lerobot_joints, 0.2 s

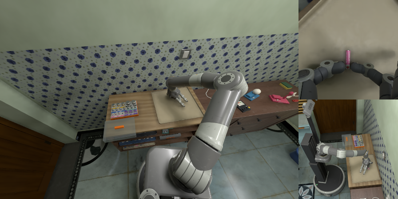R joints 35 60 52 99 117 -67 19, 679 -48 862, 19 -26 -94, -58 -81 11, 11, tips 0 -19 158, 30 118 163, 0 15 160, -30 119 161. Torso joints 788. Base. Camera 16 162 1651, 62 4 -78, 7 -100 0
{"j1.pos": 34.5, "j2.pos": 60.0, "j3.pos": 51.7, "j4.pos": 98.8, "j5.pos": 116.8, "j6.pos": -67.0, "j7.pos": 18.9, "grip.pos": 7, "thumb_x.pos": 0.0, "thumb_y.pos": -18.6, "thumb_z.pos": 157.9, "index_x.pos": 30.3, "index_y.pos": 117.7, "index_z.pos": 163.2, "middle_x.pos": 0.0, "middle_y.pos": 15.3, "middle_z.pos": 160.2, "ring_x.pos": -30.3, "ring_y.pos": 119.3, "ring_z.pos": 161.4, "t1.pos": 788.3, "forward.pos": 0.0, "left.pos": 0.0, "turn_left.pos": 0.0}

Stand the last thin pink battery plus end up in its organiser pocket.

{"j1.pos": 34.5, "j2.pos": 60.0, "j3.pos": 51.7, "j4.pos": 98.8, "j5.pos": 116.8, "j6.pos": -67.0, "j7.pos": 18.9, "grip.pos": 8, "thumb_x.pos": 0.0, "thumb_y.pos": -18.6, "thumb_z.pos": 158.0, "index_x.pos": 30.3, "index_y.pos": 122.9, "index_z.pos": 158.8, "middle_x.pos": 0.0, "middle_y.pos": 16.3, "middle_z.pos": 160.2, "ring_x.pos": -30.3, "ring_y.pos": 123.3, "ring_z.pos": 157.4, "t1.pos": 788.3, "forward.pos": 0.1, "left.pos": 0.0, "turn_left.pos": 0.0}
